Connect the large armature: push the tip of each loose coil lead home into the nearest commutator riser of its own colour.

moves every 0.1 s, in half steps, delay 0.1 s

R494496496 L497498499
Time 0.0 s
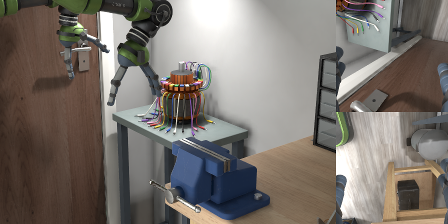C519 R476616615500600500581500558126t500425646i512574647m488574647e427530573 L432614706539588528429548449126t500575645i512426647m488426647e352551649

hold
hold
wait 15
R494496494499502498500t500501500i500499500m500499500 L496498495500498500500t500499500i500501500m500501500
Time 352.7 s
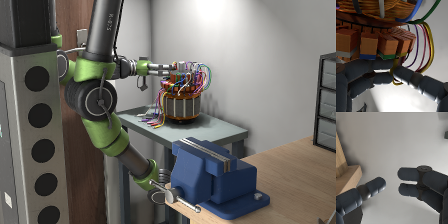C519 R548673612577500564436499577014t500484630i512515631m488515631e453601565 L505629739597500477523512597000t500509627i512493630m488495631e407605661

Lt500487491i500513492m500514490
Li500514492
Lt500486491
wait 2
L500504500
L500510500
L499514498
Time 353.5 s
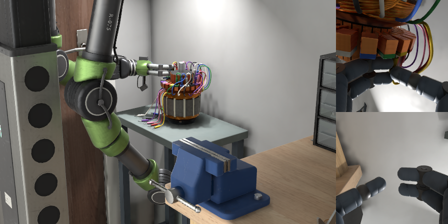C519 R548673612577500564436499577014t500484630i512515631m488515631e453601565 L505629739597500477523512597000t500507626i512493630m488495631e407605661

L499518498
hold
hold
hold
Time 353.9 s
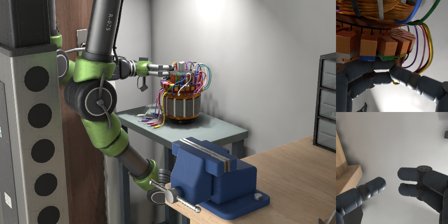C519 R548673612577500564436499577014t500484630i512515631m488515631e453601565 L505630739597500477523512597000t500507626i512493630m488494631e408605662

Lt500484487i500517489m500517487
L499516498t500482486i500518488m500518486
L499518498t500482485m500519486
L499520498i500519488
hold
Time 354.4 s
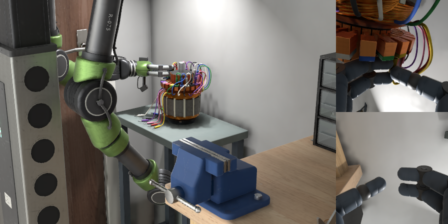C519 R548673612577500564436499577014t500484630i512515631m488515631e453602565 L505630739597500477523512597000t500507626i512493630m488495631e408605662

hold
hold
hold
hold
L501514497
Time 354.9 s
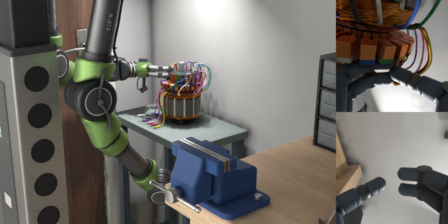C519 R548673612577500564436499577014t500484630i512515631m488515631e453602565 L504631739597500477523512597000t500507626i512493630m488495631e408605662

L501516497
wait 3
L499508498
L497500499
Lt500487490i500513491m500512490
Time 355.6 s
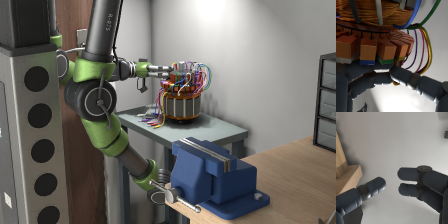C519 R548673612577500564436499577014t500484630i512515631m488515631e453602565 L504631739597500477523512597000t500507626i512493630m488495631e408605662

L497500499t500499499i500501498m500500497
Lt500508503i500493500m500491499
L497500499t500510504i500492501m500490500
Lt500510504i500491501m500491500
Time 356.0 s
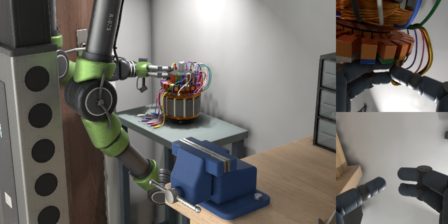C519 R548673612577500564436500577014t500484630i512515631m488515631e453602565 L504631739597500477523512597000t500508626i512491630m488492630e407605661

Lt500505502i500496501m500496501
Lt500501500i500499500
L497498499500498500500t500499500m500501500
L489498500500496500500
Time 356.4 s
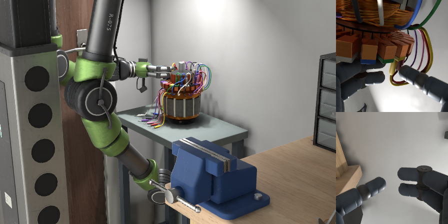C519 R548673612577500564436499577014t500484630i512515631m488515631e453601565 L504631739597500477523512597016t500517630i512484631m488484631e407605661

L481498500500494500500
L467496503500490500500
L459490504500488500500
L467492503
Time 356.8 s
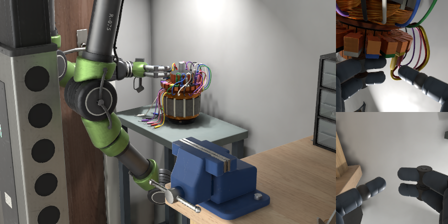C519 R548673612577500564436499577014t500484630i512515631m488515631e453601565 L500631740598500481519512597015t500516630i512485631m488485631e406605659

hold
L496498499
hold
hold
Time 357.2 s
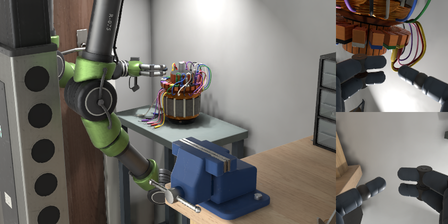C519 R548673612577500564436499577014t500484630i512515631m488515631e453601565 L497630740599500484516512598015t500516630i512485631m488485631e405604656

L494502502480492486500
L491504505463486473500
L486508507446480462500
L484506510443480459500
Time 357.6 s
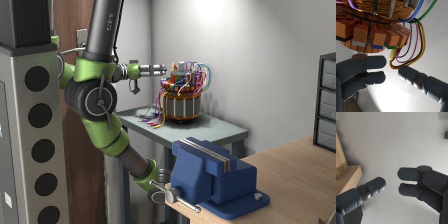C519 R548673612577500564436499577014t500484630i512515631m488515631e453601565 L496630741599489490513524596015t500516630i512485631m488485631e405604655

L482508510441480459500
L483508512441480459500
L482508510439482460500
L484508510439482460500
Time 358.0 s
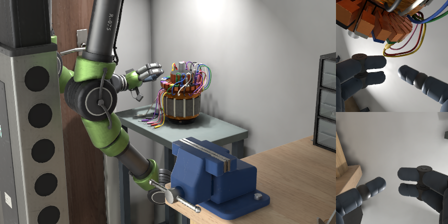C519 R548673612577500564436499577014t500484630i512515631m488515631e453601565 L494631743593465510511554584015t500516630i512485631m488485631e404604654

L484506510440484462500
L484506508440484462500
L482506509438484463500
L479506507438482463500
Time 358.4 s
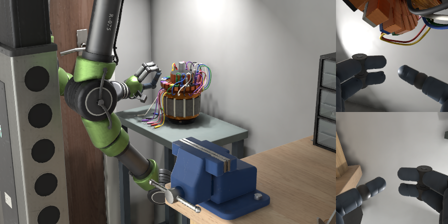C519 R548673612577500564436499577014t500484630i512515631m488515631e453601565 L491632746582453534519577561015t500516630i512485631m488485631e401603653

L479506507439482464500
L479506505439482464500
L479506505439480464500
L479506505439478464500
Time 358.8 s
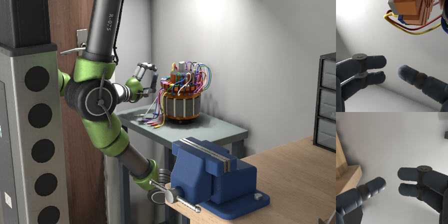C519 R548673612577500564436499577014t500484630i512515631m488515631e453601565 L487633748568454556531588535015t500516630i512485631m488485631e397602650

L479504505440478464500
L477504506440476464500
L477504508442474461500
L479504507442472461500
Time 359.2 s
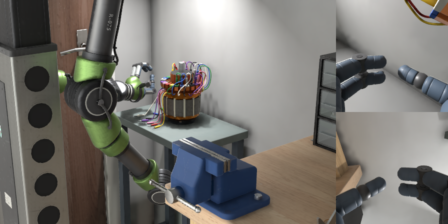C519 R548673612577500564436499577014t500484630i512515631m488515631e453602565 L483634749550466580547588508015t500516630i512485631m488485631e391601649

L481504507444470462500
L481504507446468462500
L482506509446468462500
L486506507446466462500
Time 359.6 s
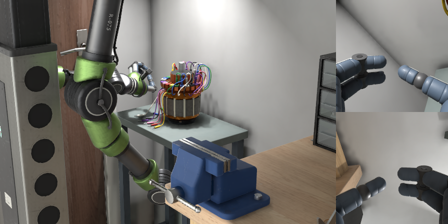C519 R548673612577500564436499577014t500484630i512515631m488515631e453602565 L479636751527491596568572488015t500516630i512485631m488485631e387600650

L488508508446466462500
L492508507446466462500
L496510508446464462500
L498510507445464464500
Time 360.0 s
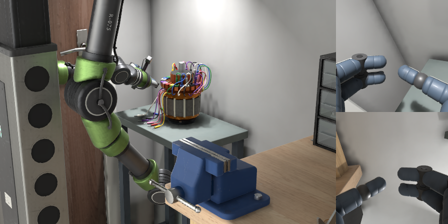C519 R548673612577500564436499577014t500484630i512515631m488515631e453602565 L476638753508519598585549484015t500516630i512485631m488485631e388601652

L502514506446464466500
L506516506444464467500
L511520507444462469500
L515522507444462469500
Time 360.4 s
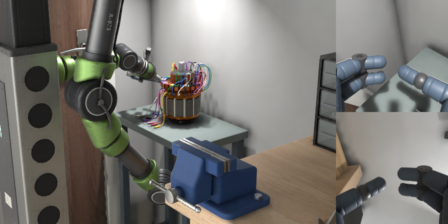C519 R548673612577500564436499577014t500484630i512515631m488515631e453602565 L477641754495550586596526491015t500516630i512485631m488485631e393603655

L520526508444460473500
L522530507443460476500
L525532506443460478500
L527536505442458480500
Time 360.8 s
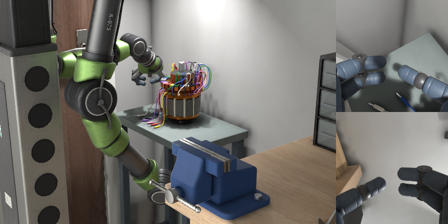C519 R548673612577500564436499577014t500484630i512515631m488515631e453601565 L480647754487577562599510509015t500516630i512485631m488485631e402605661

L531540504443456482500
L536544504442454487500
L539548503444454490500
L540552501445452494500
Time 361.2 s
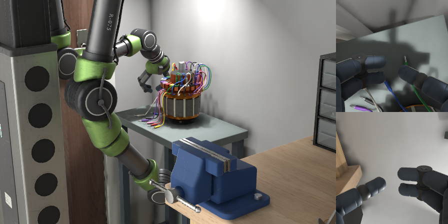C519 R548674612577500564436499577014t500484630i512515631m488515631e453601565 L485655754483595528594507532015t500516630i512485631m488485631e414605672

L542554498444452497500
L539550497449454499500
L529532498464468500500
L514514497481482500500
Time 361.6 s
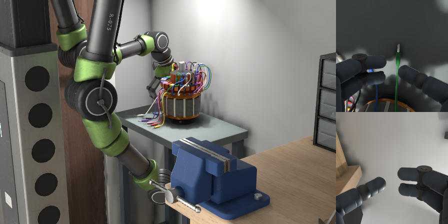C519 R548674612577500564436499577014t500484630i512515631m488515631e453601565 L493664753482598491582520553015t500516630i512485631m488485631e427602685

hold
hold
hold
L499516498502500499500t500497500i500503500m500503500
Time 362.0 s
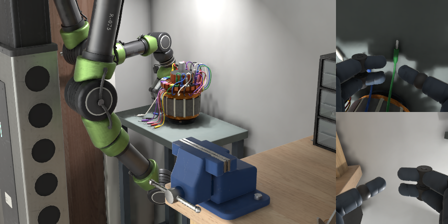C519 R548673612577500564436499577014t500484630i512515631m488515631e453601565 L494665753482597485580523556015t500516630i512485631m488485631e430601689

L501530497502498499500t500495497i500503498m500503498
L501538496t500498500i500502500m500502500
L501532496t500495497i500504498m500504498
L499522498t500501501i500499501m500499501
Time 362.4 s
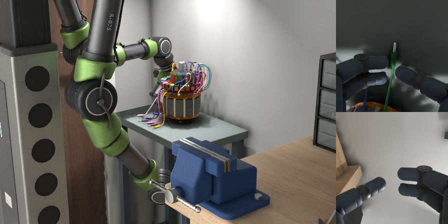C519 R548674612577500564436499577014t500484630i512515631m488515631e453601565 L494669753482597486579523556009t500513628i512487630m488487630e430601689

L500514500i500500501m500500501
Lm500499501
Lt500501501
L499500498
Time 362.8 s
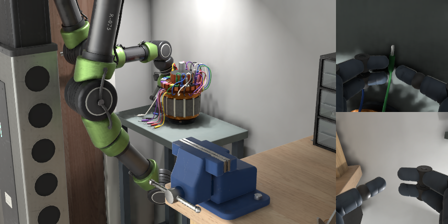C519 R548674612577500564436499577014t500484630i512515631m488515631e453601565 L494672753482597486579523557008t500513629i512488631m488488631e431601689

hold
Lt500501501
hold
L497500497
L494498496t500502502
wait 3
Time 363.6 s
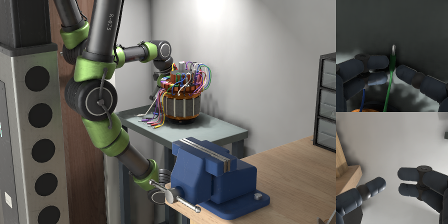C519 R548674612577500564436499577014t500484630i512515631m488515631e453601565 L494672752483597486579522557009t500514630i512488631m488488631e430601689

Lt500496500i500504500m500504500
Lt500495500i500505500m500505500
Lt500494500i500505500m500505500
Lt500495500i500505500m500505500
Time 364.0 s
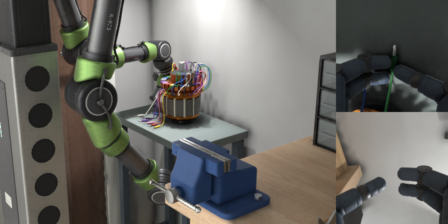C519 R548674612577500564436499577014t500484630i512515631m488515631e453601565 L494672752482597486579523557002t500510630i512491631m488491631e430601689

Lt500499499i500501499m500500499
Lt500496498i500504498m500503499
L499500498t500496497m500503498
hold
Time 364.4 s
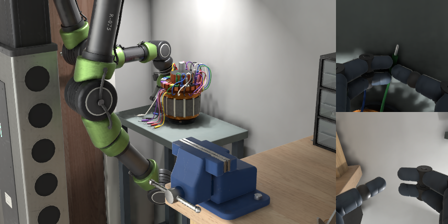C519 R548674612577500564436499577014t500484630i512515631m488515631e453601565 L494672752482597486579523557000t500507629i512492631m488493630e430601689

hold
Lt500495497i500506497m500504498
hold
L499496498t500494497
